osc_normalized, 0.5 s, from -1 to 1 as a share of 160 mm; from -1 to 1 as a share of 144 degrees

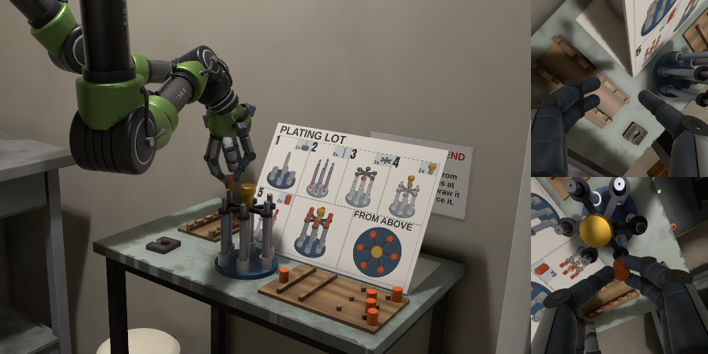R 474 -117 1031, 0 -1 -100, -89 45 -1, 9, tips 0 -13 144, 12 13 146, -12 12 146. L 609 -17 1009, 3 -34 -94, -75 -63 20, 44, tips 0 31 145, 12 -30 147, -12 -30 147. Camera -467 -916 1389, 77 58 -28, 61 -80 3

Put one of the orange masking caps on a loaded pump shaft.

[-0.002, -0.004, -0.031, 0.005, 0.023, 0.004, 1.00, 0.000, -0.008, 0.008, 0.000, 0.000, 0.000, 0.000, 0.000, 0.000, 0.000, 0.000, 0.000, 0.000, 0.000, 0.000, 0.30, 0.000, 0.000, 0.000, 0.000, 0.000, 0.000, 0.000, 0.000, 0.000]
